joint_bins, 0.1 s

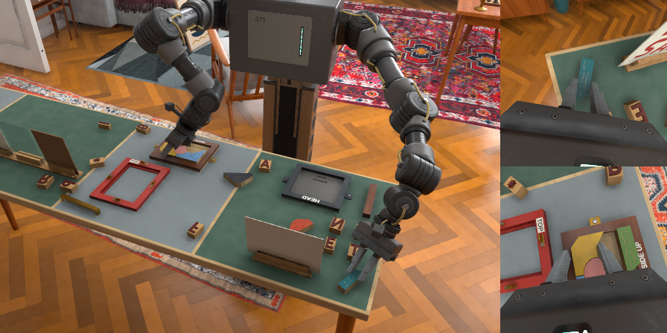R joints 104 5 -140 112 -74 6 102, 437 -284 34, -4 -58 -82, -100 7 0, 53. L joints 71 35 -63 38 -57 0 -129, 758 392 29, 50 -31 -81, -53 -85 0, 22. Torso joints 724. Base. Camera 1553 367 959, -74 -24 -62, -31 95 0

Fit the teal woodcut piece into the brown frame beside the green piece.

128 128 128 128 128 128 128 123 128 128 128 129 128 128 128 42 128 128 128 128
